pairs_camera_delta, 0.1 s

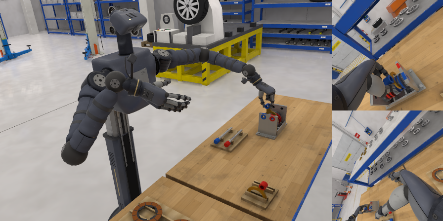R 41 -71 1004, 77 -13 63, 56 61 -56, 96, tips 15 -12 123, 21 106 124, 4 106 125, -13 107 122, -28 104 102. L 565 -26 1554, 17 92 36, -76 -12 64, 10, tips 15 -30 124, 15 -65 126, 7 -45 63, -10 -43 56, -22 -42 51. Base. Camera 827, -8 -91 -41

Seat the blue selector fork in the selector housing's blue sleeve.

R: position x=+0 y=+0 z=+0 rotation rx=+0.1 ry=+0.0 rz=-0.1 thumb thumb_x=+0 thumb_y=+0 thumb_z=+0 | L: position x=+1 y=+5 z=+1 rotation rx=+1.5 ry=+0.3 rz=-2.1 grip=-10 thumb thumb_x=+1 thumb_y=-13 thumb_z=-4 index index_x=+2 index_y=+14 index_z=-4 middle middle_x=+0 middle_y=+0 middle_z=+0 ring ring_x=+0 ring_y=+0 ring_z=+1 little little_x=+0 little_y=+0 little_z=+0 | base forward=+0 left=+0 turn_left=+0.0
